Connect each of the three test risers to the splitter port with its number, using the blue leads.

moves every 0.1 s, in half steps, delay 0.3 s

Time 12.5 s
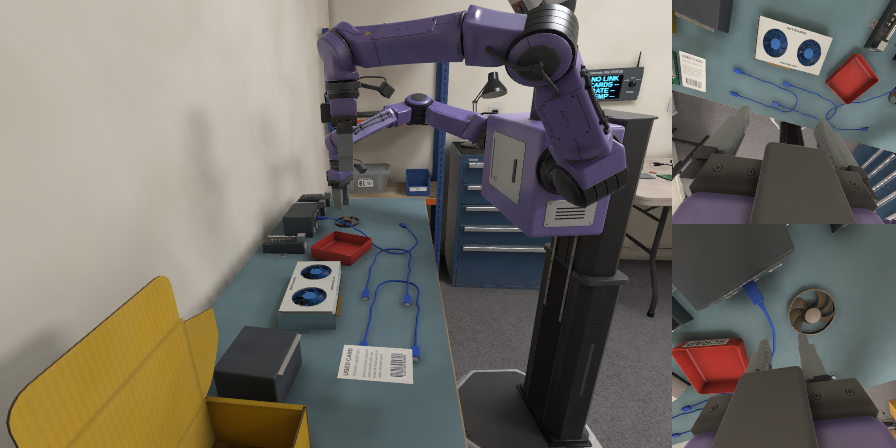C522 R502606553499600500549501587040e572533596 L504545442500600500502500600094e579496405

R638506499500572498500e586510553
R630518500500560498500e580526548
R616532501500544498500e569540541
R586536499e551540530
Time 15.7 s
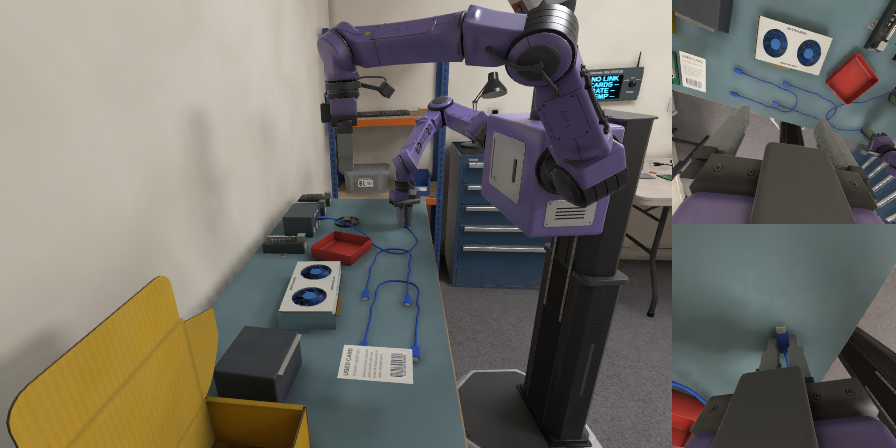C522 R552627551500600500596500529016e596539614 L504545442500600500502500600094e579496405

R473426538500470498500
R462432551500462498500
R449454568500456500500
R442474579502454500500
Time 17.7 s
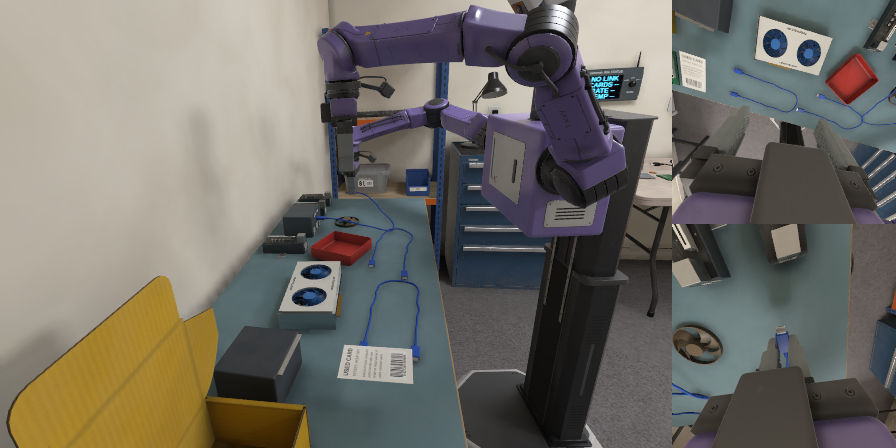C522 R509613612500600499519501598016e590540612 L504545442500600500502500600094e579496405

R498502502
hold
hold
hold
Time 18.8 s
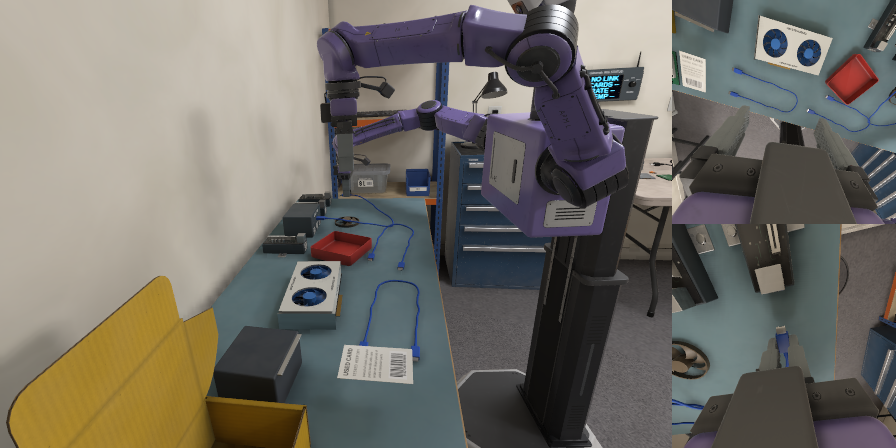C522 R504617617501600500516500599016e585541609 L504545442500600500502500600094e579496405

R464500505
R474500504
R482500503
R484498503
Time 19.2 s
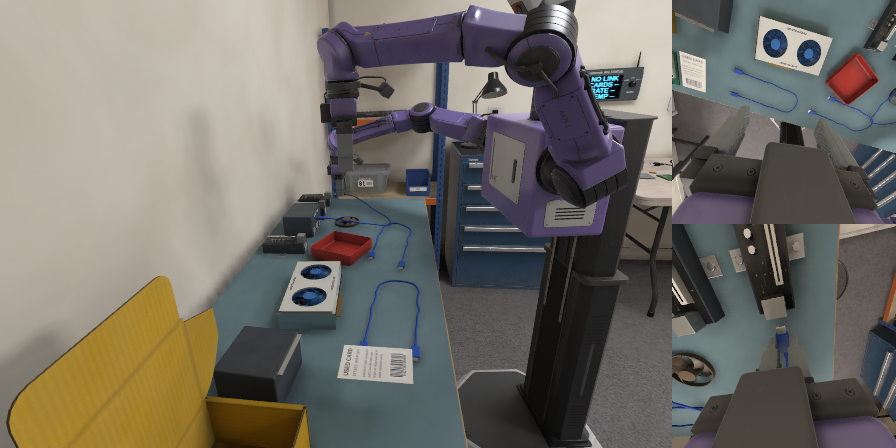C522 R497617619501600499515500599016e577542604 L504545442500600500502500600094e579496405

R482500503
R480500502
R476500504
R472500504
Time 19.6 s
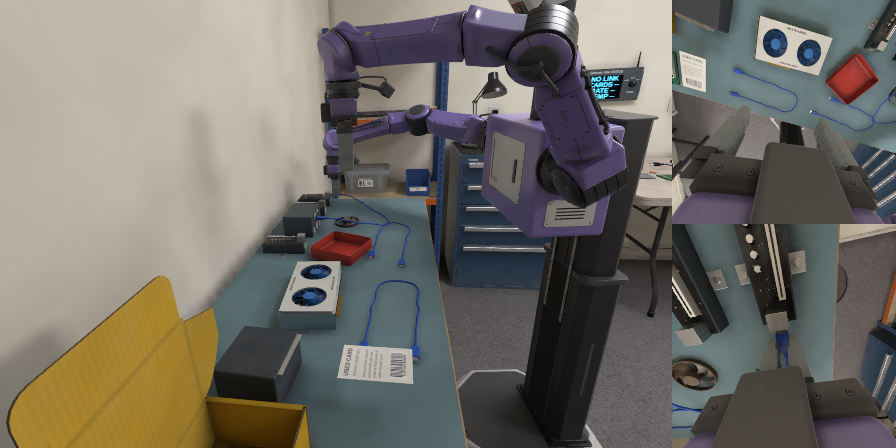C522 R493617620501600499515500599016e573544601 L504545442500600500502500600094e579496405

R474500504
hold
R488500505
R496502500 L492504501
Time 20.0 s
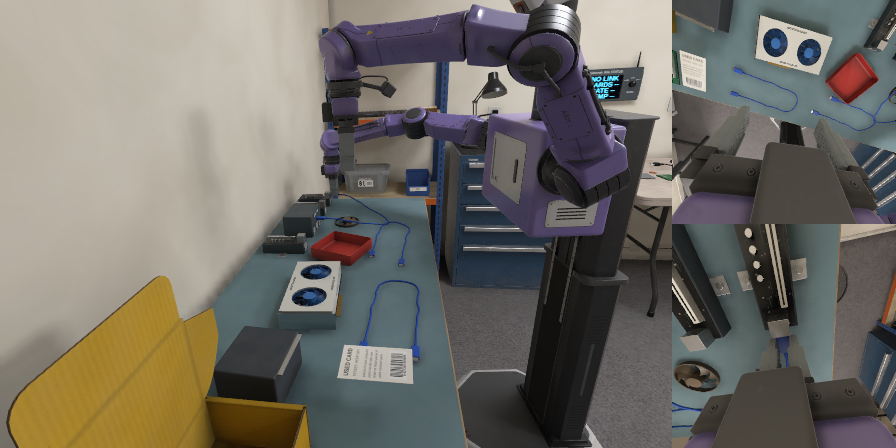C522 R491617620503600499515500599016e569546597 L504545442500600500502500600094e579496405

R502502500
R504500498
R506500500 L498500502
hold
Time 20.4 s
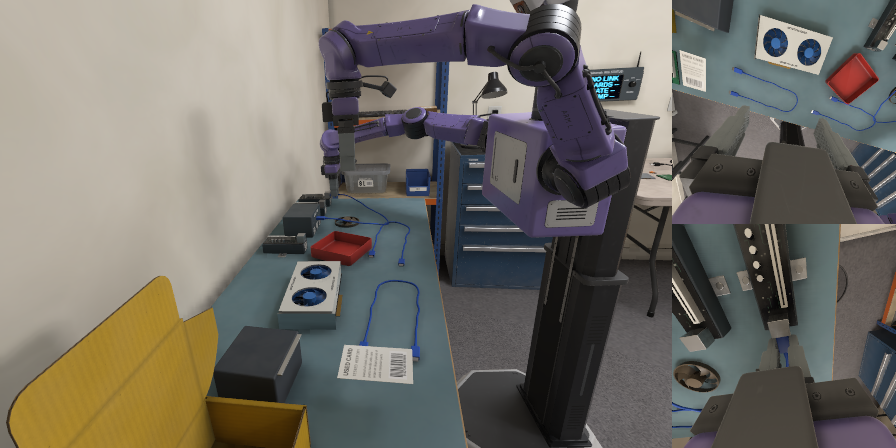C522 R491617620502600500515500599016e569546597 L504545441500600500502500600094e579496405

hold
R504500498
hold
R502498500500500500500
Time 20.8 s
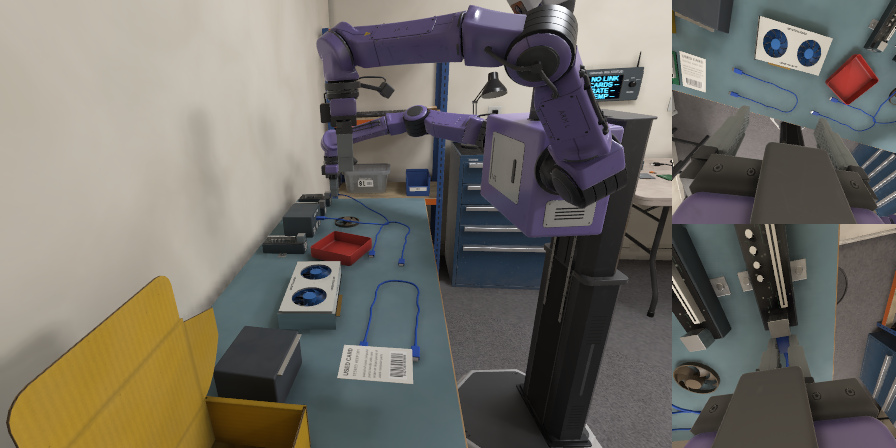C522 R491617620500600500515500599016e571544599 L504545442500600500502500600094e579496405

hold
hold
hold
R502498500
hold
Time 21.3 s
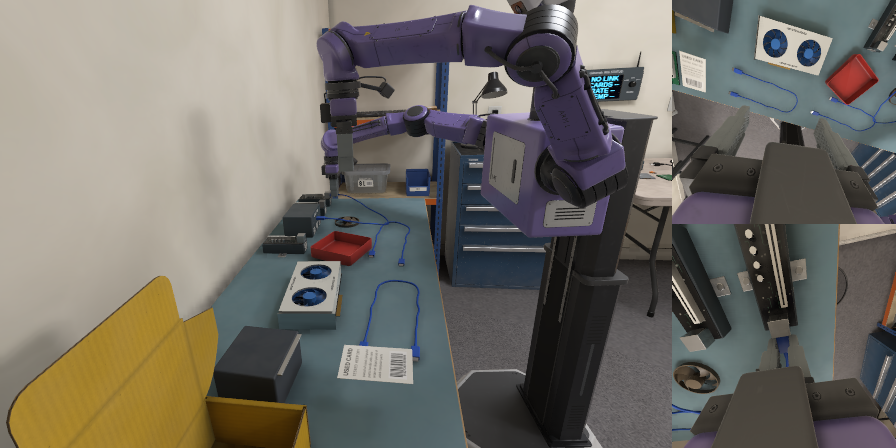C522 R491617620500600500515500599016e571545599 L504545442500600500502500600094e579496405

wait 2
R502498500500500500514
R504500500
L502500498
R506500500 L507500487
R506498500 L514500471
R508488497 L524498446
R509474493500498500505 L532498421
R519458480500492500500 L538500403
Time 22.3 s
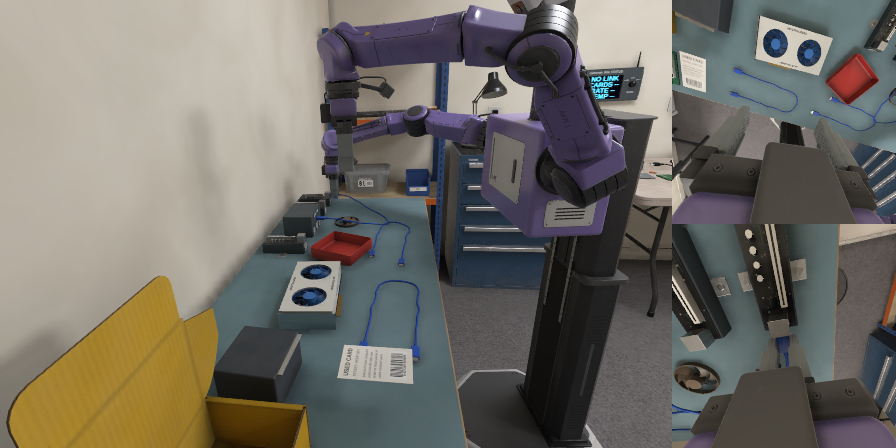C522 R492617620500600500515500599029e571544599 L504546441500600500502500600094e579496405

R527448462500482500505 L544500394e552510424
R535452433500468500500 L546500392e552516424
R537464409500456500500 L546498392e552522428
R535480389500448500500 L544500392e553526434
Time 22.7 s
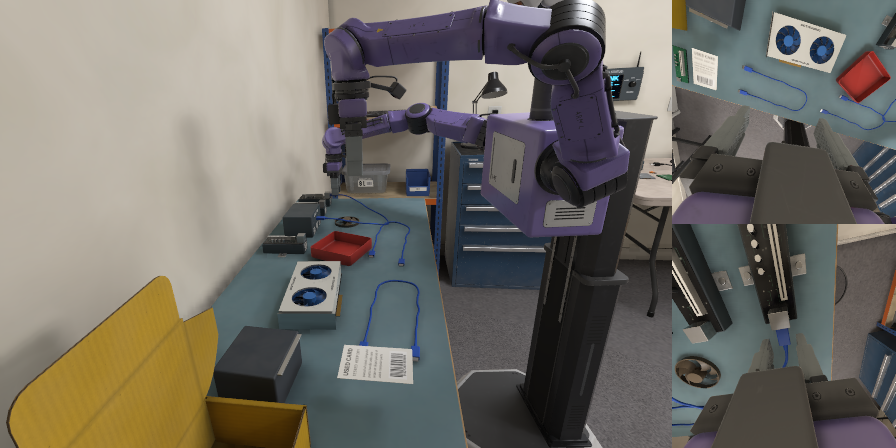C522 R493614619500600500514500599035e574542601 L508545430500600500502500600094e586495396

R535492381500444500500 L542500394e546542426
R536498377498442500500 L540500397e538556421
R536500377498440498500 L538500403e530566423
R536500377500440498500 L532500421e521558442
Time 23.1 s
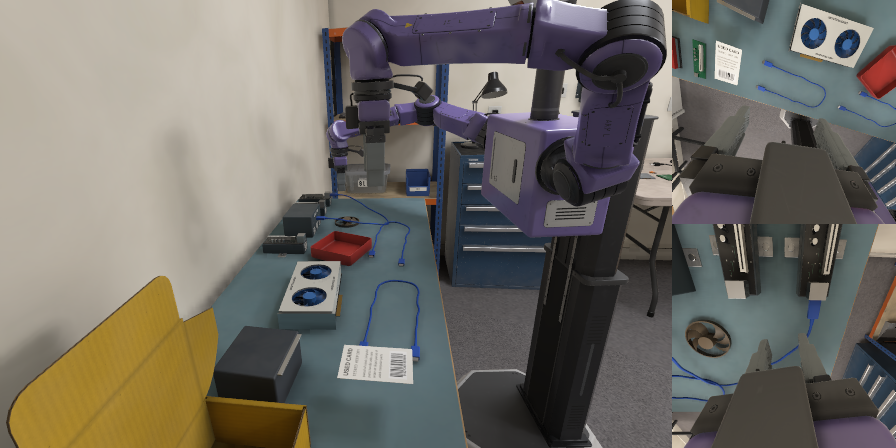C522 R499607605500600500491500600040e582536606 L516545411499600500502500600094e595499383

R536500377500442498500 L522500446e513548459
R537500379500442500500 L512498471e502530478
R537500381498442500500 Le497518488
R537500379498442500500 L502500498
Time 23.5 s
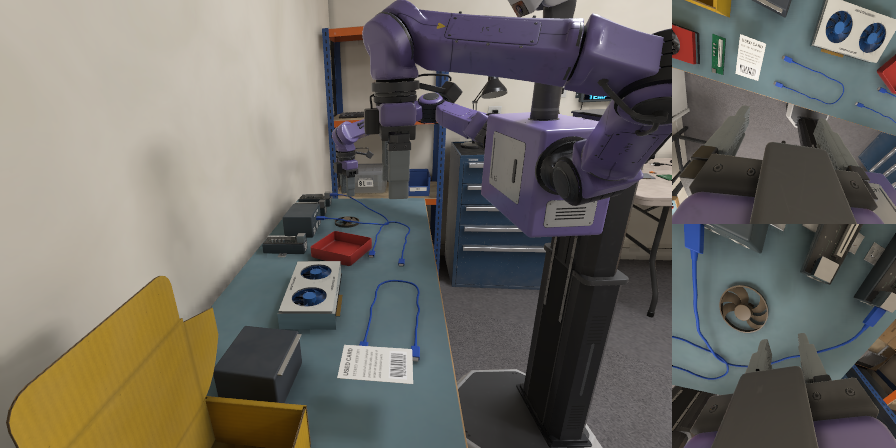C522 R506606583500600500456500590040e584534607 L523545394500600501502499600094e602509370

R537500379498442498500e470492474 Le494510494
R536500377500442498500e463492469 L500500498
R537500379500442498500 Le494512494
R535502379498444500500
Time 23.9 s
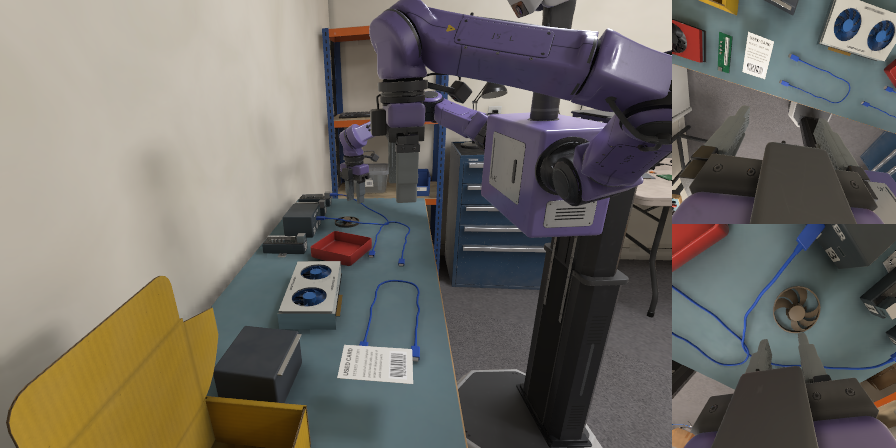C522 R512606562499600500428499569040e582532605 L524545390500600500502500600094e602514366

R535508383498448500500
R533520389498460500500
R530532401500472500500
R522536426498484500500e463510459
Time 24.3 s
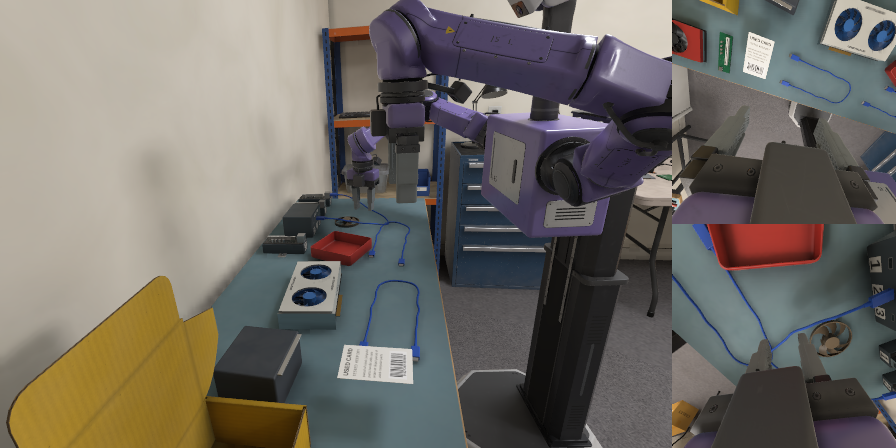C522 R518606540500600500408500539040e575531599 L524545390500600500502500600094e601515366

R514530451e474514474
R508520475
hold
hold
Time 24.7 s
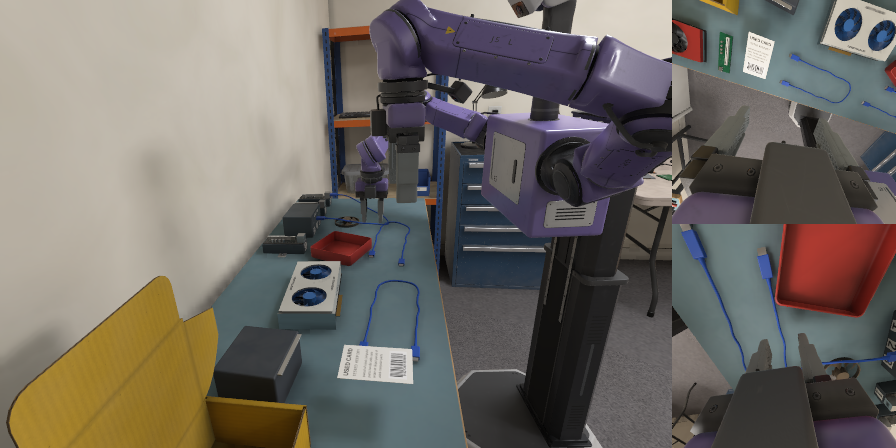C522 R523611522500600500402500520040e567530589 L524545390500600500502500600094e601515366

hold
R500500500
hold
hold
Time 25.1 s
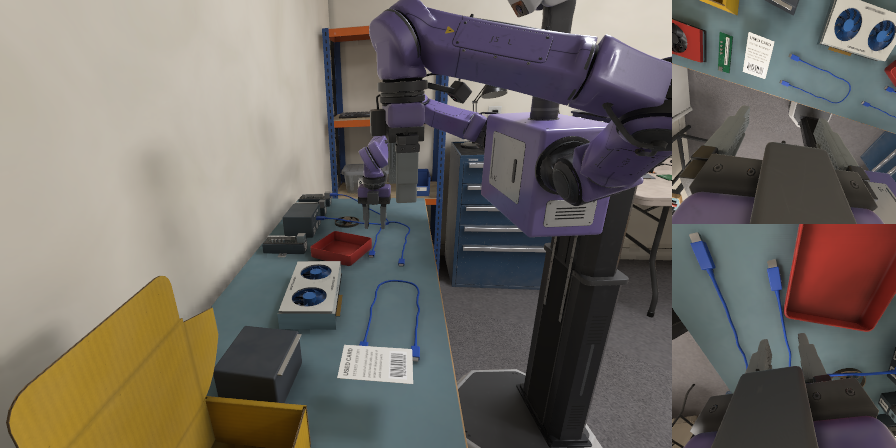C522 R524613519500600499402500519040e565531588 L524545390500600500502500600094e601515365

R500510504500502500492
R502522506500502500479
R503540508502504500500
R503552508
R501554508500504500500
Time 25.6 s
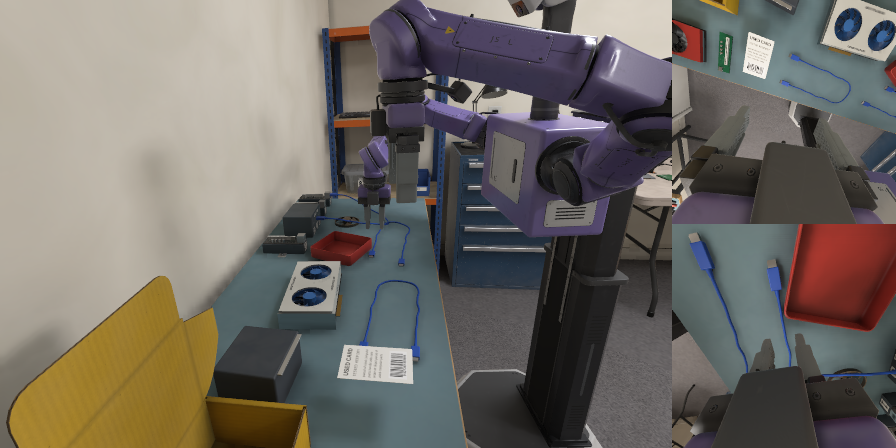C522 R524614519500600499402500519020e565531588 L524545390500600500502500600094e601515365

R500548504e492528501
R500536502
R500526500
hold
